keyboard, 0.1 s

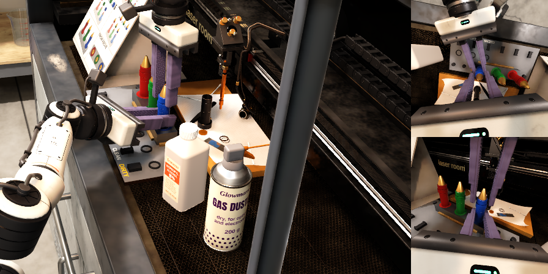R -30 670 1032, 68 32 66, 70 0 -72, 23. L -31 617 1030, 0 100 0, -64 1 77, 33. Base. Camera 726, 5 57 82, 100 -8 0

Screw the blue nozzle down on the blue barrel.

R> x13 L> q9
